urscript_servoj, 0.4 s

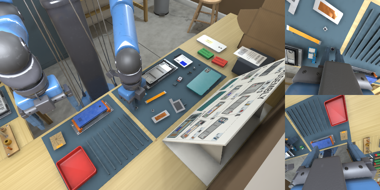R joints -2 3 106 0 -109 2, 447 -206 171, 0 0 -100, 0 -100 0, 94. L joints -26 11 69 0 -81 42, 455 35 29, 0 0 -100, 28 -96 0, 22. Torso joints 845. Base. Camera 795 -123 581, -52 30 -80, 55 83 -4
servoj([-0.0270, 0.0501, 1.8503, -0.0002, -1.9005, 0.0269]) # right
rq_move(0) # right
servoj([-0.4522, 0.2000, 1.2123, -0.0057, -1.4112, 0.7334]) # left
rq_move(196) # left
set_torso([0.845])
set_base([0.000, 0.000, 0.0000])

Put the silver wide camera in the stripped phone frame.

servoj([-0.0266, 0.0492, 1.8518, 0.0000, -1.9008, 0.0265]) # right
servoj([-0.4462, 0.2209, 1.1403, 0.0021, -1.3635, 0.7262]) # left
